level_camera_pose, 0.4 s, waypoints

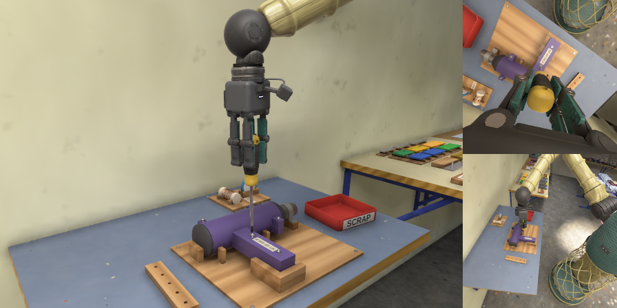R 38 181 684, 4 100 -2, -60 1 -80, 31. Base. Camera 411, 0 25 97, 100 -1 0
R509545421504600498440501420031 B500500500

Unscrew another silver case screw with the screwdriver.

R512536421501600497401500488022
